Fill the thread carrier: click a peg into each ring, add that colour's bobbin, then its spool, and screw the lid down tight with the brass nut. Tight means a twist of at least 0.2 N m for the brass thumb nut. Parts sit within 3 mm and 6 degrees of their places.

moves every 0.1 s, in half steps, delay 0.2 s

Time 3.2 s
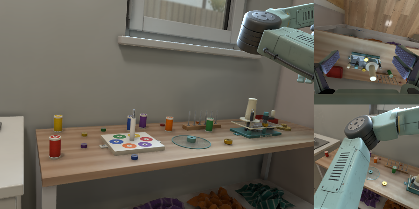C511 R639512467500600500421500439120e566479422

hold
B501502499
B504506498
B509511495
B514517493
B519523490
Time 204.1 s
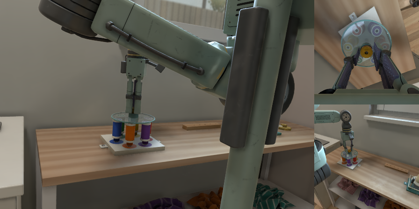C511 R486540441500600500503500400034e467482353

R500500500500394500500e500500500
R500500500500414500500
R500500500500456500500e498504499
hold
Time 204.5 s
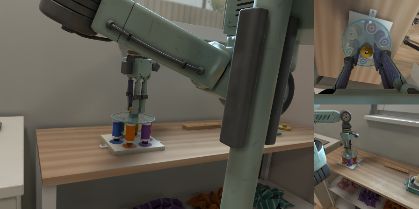C511 R486540441500600500570500428034e467482353

R500500500
R500500500500502500485
hold
hold
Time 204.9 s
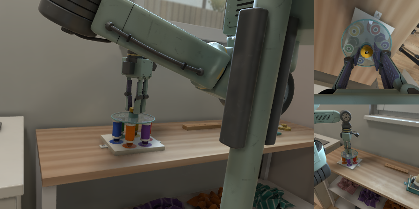C511 R486540441500600500578500437034e467482353

hold
hold
hold
R500500500500522500500
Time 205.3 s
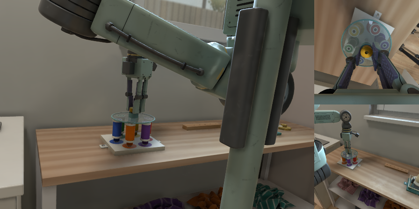C511 R486540441500600500577500436027e467482353

R500500500500564500500
R502502501500598500500
R502502501500614500500
R501502498500614500500
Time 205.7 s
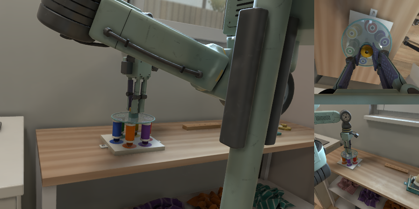C511 R486540441500600500557500418028e466484353

R498500499500612500500
R497500500500612500500e496512502
R500500500498612499500e499500502
R501500498500612500500e501496498
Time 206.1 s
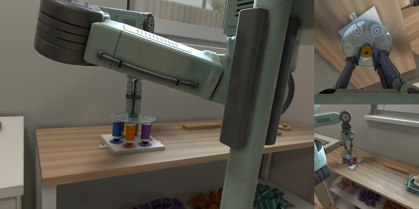C511 R486540441500600501483501401028e463494355

R498500499500614500500e501498498
R496500502502588501500
R500500500500548500500
R498500499500516500500
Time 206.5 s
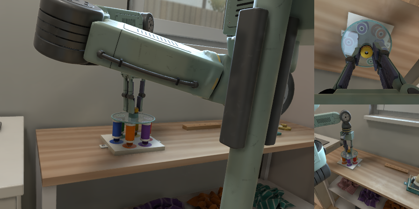C511 R486540441500600500420500440028e463493355

hold
hold
R498500499500536500500
R498500499500564500500
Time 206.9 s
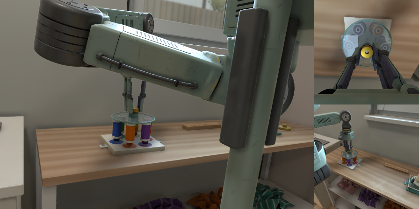C511 R486540441500600500413500451027e463494355

R498500499500552500500
R499500502502522501500
hold
hold
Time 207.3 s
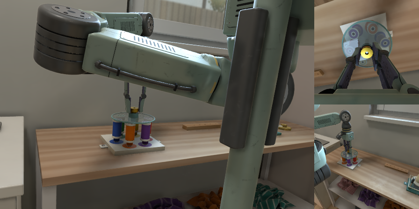C511 R486540441501600500402501480027e462498356

R497500503500498500510
R497500503500498500507
hold
hold
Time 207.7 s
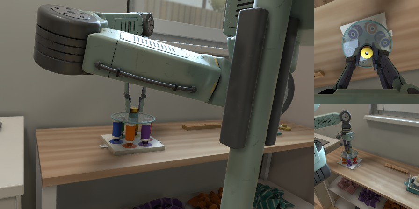C511 R486540441501600500402500481028e462498356

R501500498502494501500
R501500498502458501500e506478492
R500500500500420500500
R500500500500398500500
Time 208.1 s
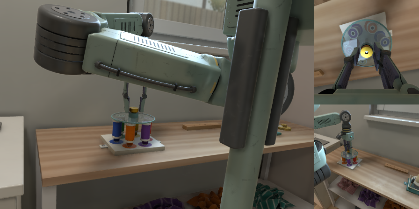C511 R486540441500600500403500477034e462498356

R500500500500394500500
R500500500500392500500
R500500500500394500500
R500500500500394500500e518452492
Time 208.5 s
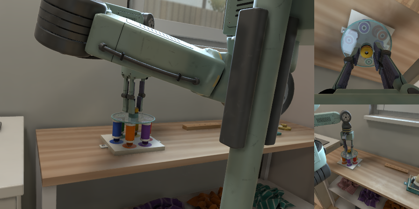C511 R486540441500600500441500419034e464490354

R500500500500392500500e511470493
R500498500500394500500e503490497
R500500500501394498500e503496497
R500500500500394500500e500500500
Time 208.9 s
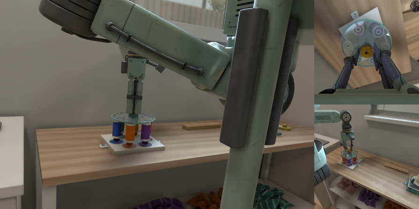C511 R486540441500600500512500401034e467482353

R500500500500400500500
R500500500500434500500
R498500499500474500500
R500500500
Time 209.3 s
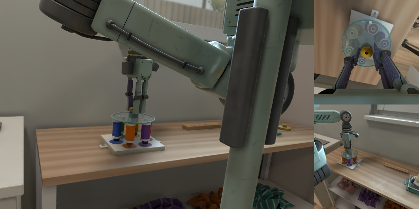C511 R486540441500600500574500432034e467481353

R500500500500500500485
hold
R500500500
hold
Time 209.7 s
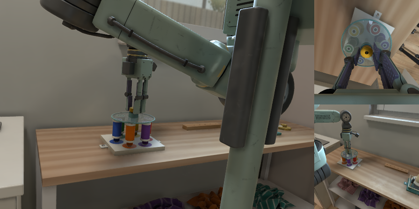C511 R486540441500600500577500436030e468480353

hold
hold
R500500500500508500500
R500500500500544500500
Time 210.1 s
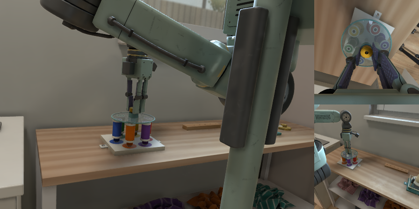C511 R486540441500600500577500436027e468480353

R500500500500584500500
R502500501501608498500
R501500498500610500500
R501500498500614500500
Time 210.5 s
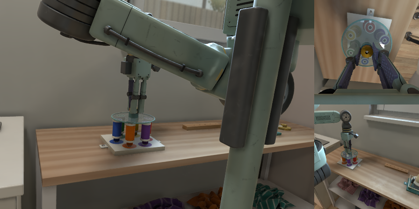C511 R486540441500600500549500413028e466484353

R498500499499612502500
R497500500500612500500e495518506
R501500498500612500500e500502503
R498500499500612500500e499506502
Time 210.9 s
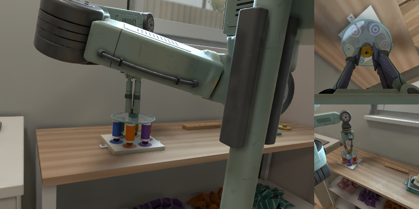C511 R486540441500600500473500404028e463493355

R497500500500606500500e502494501
R499502502500568500500
R500500497499528502500
R498500499
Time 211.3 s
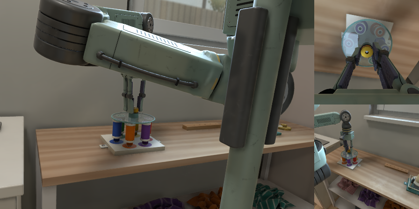C511 R486540441501600500415501447028e463494355

hold
R498500499500506500500
R498500499500534500500
R498500499500562500500
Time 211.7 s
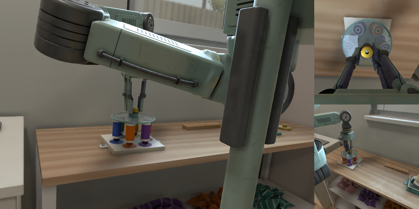C511 R486540441500600500412500452027e463493355

R497500500500550500500
R499500502502522501500
hold
hold
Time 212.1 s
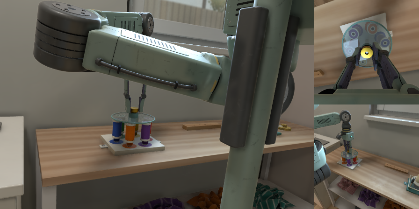C511 R486540441501600500402501480027e462497356

R499500502500500500510
R499500502500500500507
hold
hold
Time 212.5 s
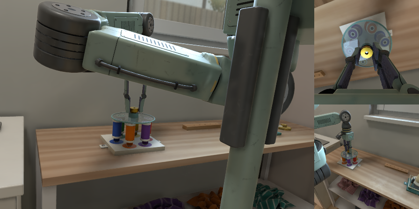C511 R486540441500600500402500481032e462497356

R500500500500492500500
R499500502500454500500e507476495
R499500502500410500500
R500500500500386500500
